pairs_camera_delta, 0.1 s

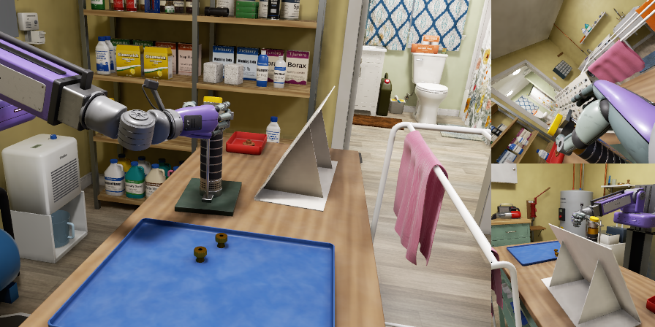R -86 -138 1046, 11 -33 94, 99 8 -9, 69, tips 16 5 122, 21 89 123, 4 90 123, -12 90 120, -28 89 104. Base. Camera 503, 5 -94 -34

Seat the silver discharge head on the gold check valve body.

position x=+1 y=-2 z=+8 rotation rx=+0.0 ry=+0.0 rz=+0.0 grip=-4 thumb thumb_x=-1 thumb_y=+2 thumb_z=+0 index index_x=+0 index_y=-2 index_z=+1 middle middle_x=+0 middle_y=-2 middle_z=+0 ring ring_x=+0 ring_y=-2 ring_z=+0 little little_x=+0 little_y=+2 little_z=-1 | base forward=+0 left=+0 turn_left=+0.0
